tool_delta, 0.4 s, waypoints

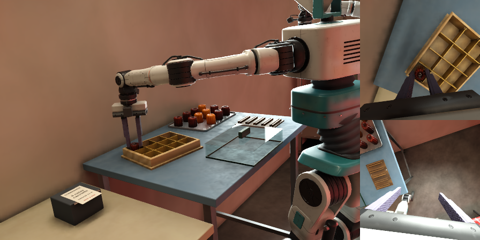R 589 252 1707, 0 100 0, 89 0 45, 128. L -226 452 1293, -1 100 0, 100 1 -7, 36. Base. Camera 508, -3 28 96, 99 10 0

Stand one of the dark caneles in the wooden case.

L500500500500500500514 B500500500
